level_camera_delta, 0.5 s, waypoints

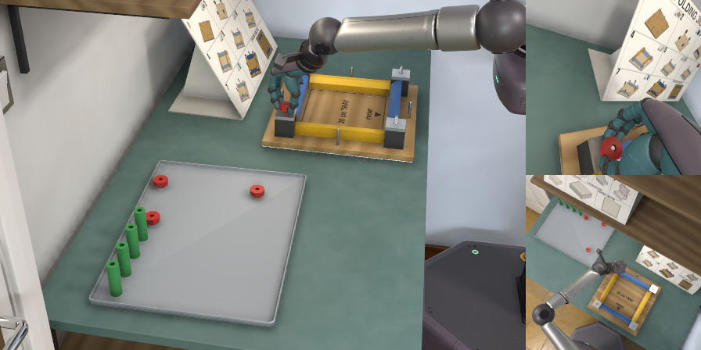R 54 863 1525, 0 100 -1, -61 1 79, 22, tips 14 28 124, 24 64 125, 6 66 125, -10 43 56, -22 42 51. Base. Camera 1755, 0 57 82, 100 0 0

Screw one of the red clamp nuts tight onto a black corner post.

R499502502501636500485t502518495i499493498m499490497r500499500l501500500 B500500500
